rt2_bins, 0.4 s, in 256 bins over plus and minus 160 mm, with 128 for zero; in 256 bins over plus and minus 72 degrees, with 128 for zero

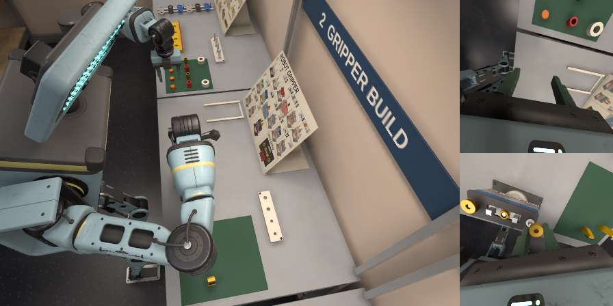R 373 -75 185, 0 0 -100, 53 -85 0, 27. L 328 399 169, 0 0 -100, 100 0 0, 64. Base. Camera 384 -565 971, 13 56 -82, 98 -18 3

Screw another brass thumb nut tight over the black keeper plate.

0 123 137 119 128 128 139 253 128 128 128 128 128 128 106 128 128 128
